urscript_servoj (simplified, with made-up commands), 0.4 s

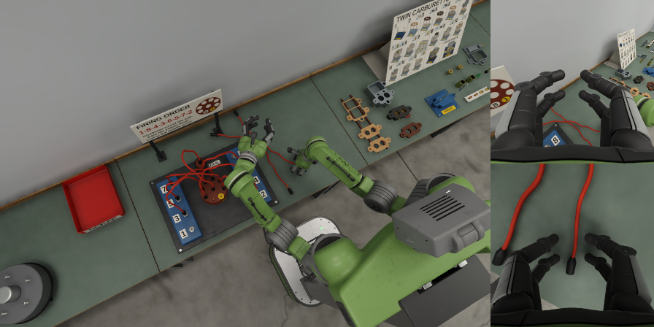R joints -25 -29 96 36 41 -117 113, 463 -10 22, 10 9 -99, 66 -75 0, 38, tips 18 -27 146, 18 27 146, -18 28 146, -18 -29 146. L joints 23 -11 87 69 99 -109 93, 572 161 412, 69 -68 -26, -70 -71 0, 22, tips 19 19 147, 18 -19 146, -18 -19 147, -18 19 147. Torso joints 612. Base. Camera 188 447 1354, 28 -17 -95, -45 -89 3
right: servoj([-0.4320, -0.5133, 1.6803, 0.6280, 0.7241, -2.0412, 1.9658])
right: rq_move(178)
right: set_thumb([0.018, -0.027, 0.146])
right: set_index([0.018, 0.027, 0.146])
right: set_middle([-0.018, 0.028, 0.146])
right: set_ring([-0.018, -0.029, 0.146])
left: servoj([0.3978, -0.1868, 1.5190, 1.1992, 1.7200, -1.9088, 1.6272])
left: rq_move(210)
left: set_thumb([0.019, 0.019, 0.147])
left: set_index([0.018, -0.019, 0.146])
left: set_middle([-0.018, -0.019, 0.147])
left: set_ring([-0.018, 0.019, 0.147])
set_torso([0.612])
set_base([0.000, 0.000, 0.0000])

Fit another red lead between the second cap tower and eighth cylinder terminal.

right: servoj([-0.4322, -0.5124, 1.6825, 0.6313, 0.7293, -2.0507, 1.9715])
right: rq_move(174)
right: set_thumb([0.019, -0.028, 0.146])
right: set_index([0.018, 0.028, 0.146])
left: set_ring([-0.018, 0.020, 0.147])
set_base([0.000, 0.000, -0.0001])
